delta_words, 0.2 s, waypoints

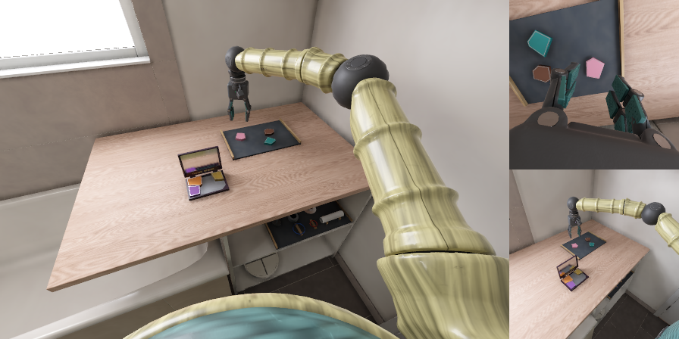R -67 468 842, 0 100 -1, -99 0 11, 58. Camera 602, 0 69 72, 100 0 0

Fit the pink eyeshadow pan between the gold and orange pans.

R down 50 near 1 tipaway 0 close 1
